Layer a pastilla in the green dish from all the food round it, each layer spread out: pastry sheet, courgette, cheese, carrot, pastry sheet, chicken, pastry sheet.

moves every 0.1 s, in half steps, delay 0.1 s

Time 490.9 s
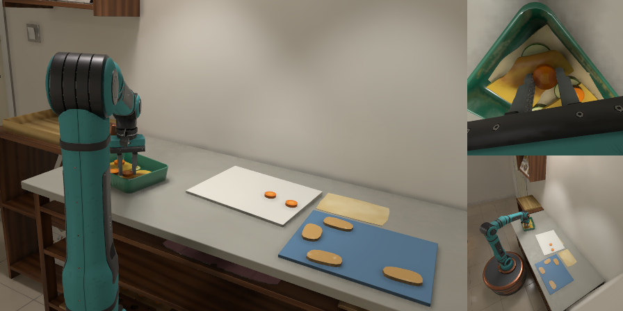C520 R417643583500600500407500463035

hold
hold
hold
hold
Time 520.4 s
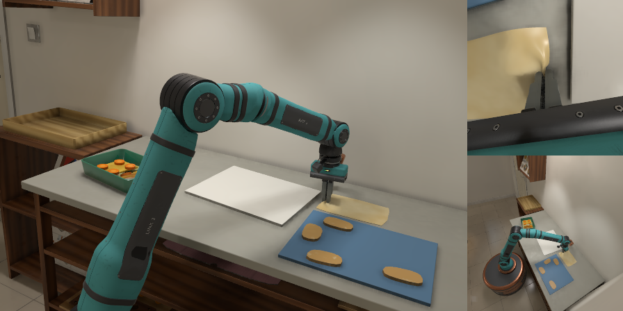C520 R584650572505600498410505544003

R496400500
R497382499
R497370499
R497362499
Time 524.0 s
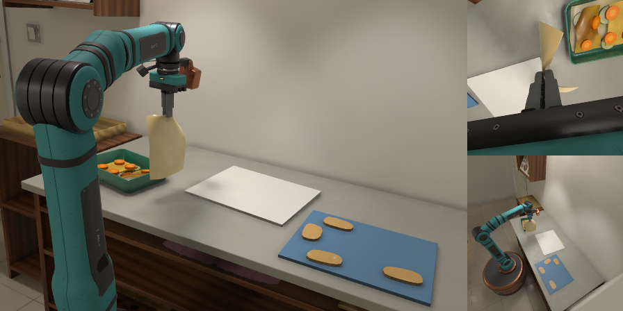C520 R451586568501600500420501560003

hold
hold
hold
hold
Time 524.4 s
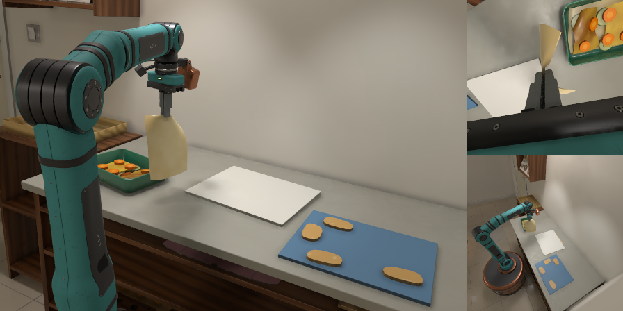C520 R450586568500600500420500561003

R501498497
hold
hold
R501498497
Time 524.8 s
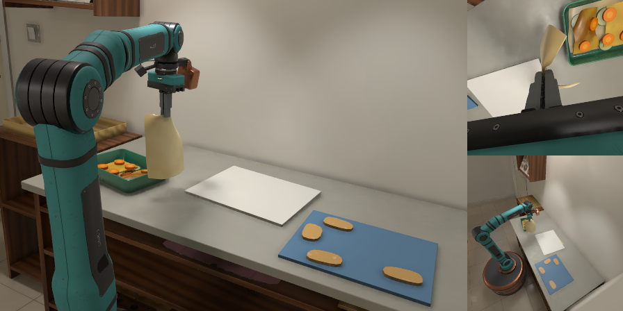C520 R450586568500600500420500561003

R501502497
R497518499
R489536505
R473554518
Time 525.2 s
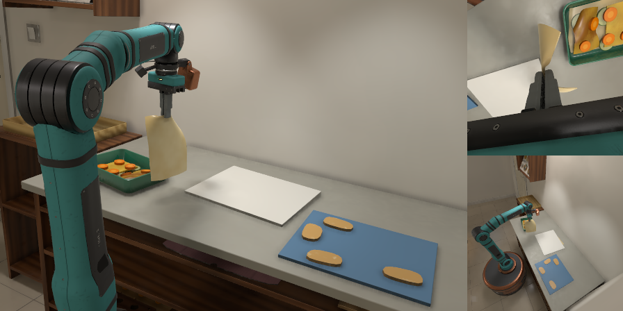C520 R451587568500600500420500561003

R453560532
R432548547
R417530559500500500500
R410524562
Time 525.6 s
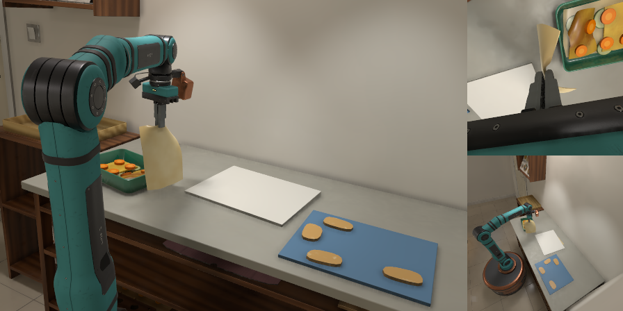C520 R444597573501600500420501561003

R411530564
R416544560
R421556557
R426566552
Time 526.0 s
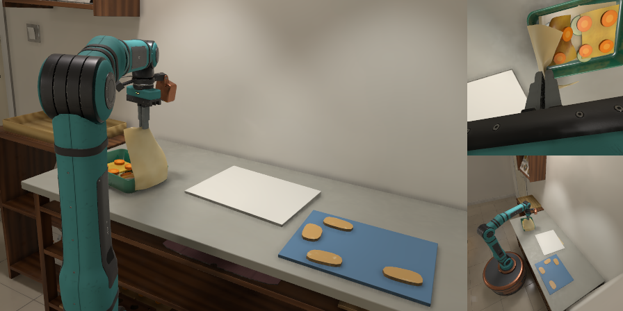C520 R429602584501600499420501560003

R429572551
R430574548501500502500
R430574548
R430576548
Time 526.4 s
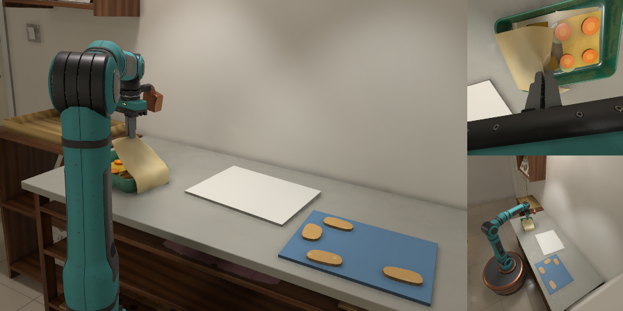C520 R417614593501600499420501560003

R431576550
R433578549
R435576548
R436572543
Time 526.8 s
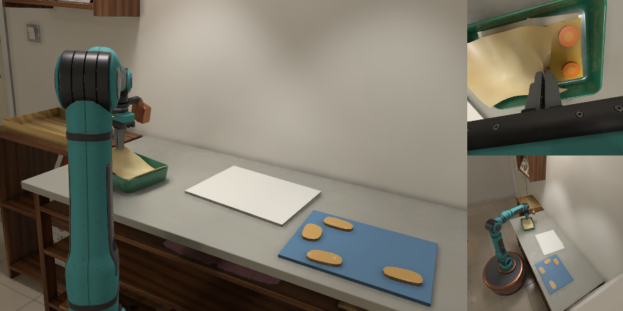C520 R404630603501600499420501560003

R443564539
R455550531
R469534522501500502510
R481518512501500502509
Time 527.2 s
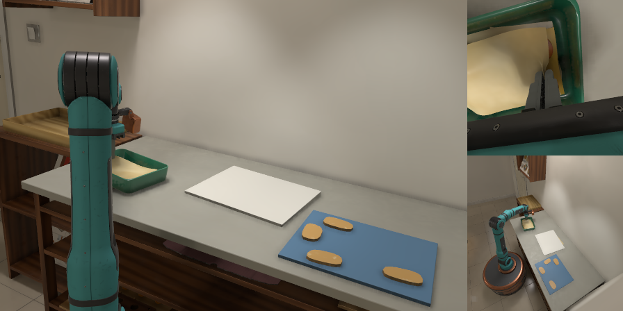C520 R395640610501600499420501560003

R489506505501500502512
hold
hold
hold
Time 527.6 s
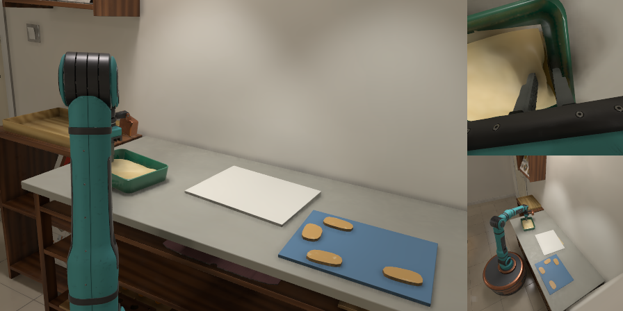C520 R392642612500600500420500560024

hold
R512474492
R527454482500500500506
R558446464500498500500
R586456448500496500509
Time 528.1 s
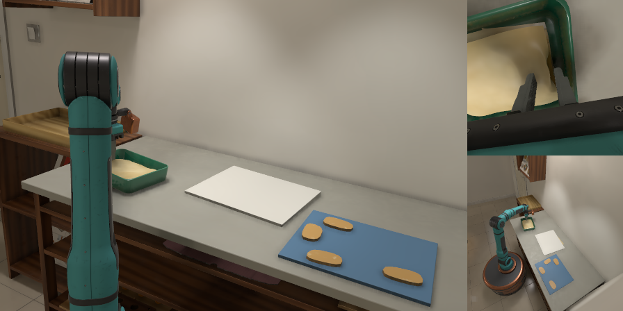C520 R395638610500600500420500560030

R607474436500494500500
R615486430500494500506
R617494429500494500500
R619498430499494498507
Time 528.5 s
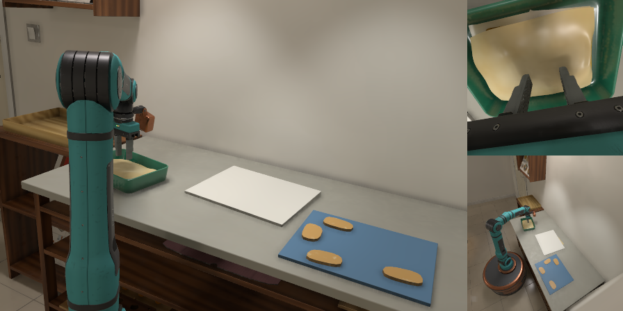C520 R412634600499600500418500558043

R619498430499492498500
R619498430501492497506
R619498430501492497500
R619498430501492497507
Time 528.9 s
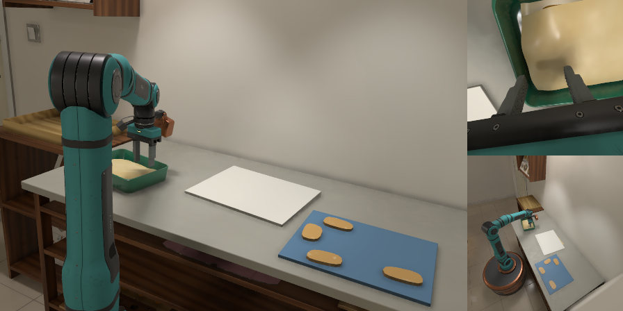C520 R435634587500600500416500554056

R618498428499494498500
R618498428499494498500
R618498428499494498500
R619498430499492498500
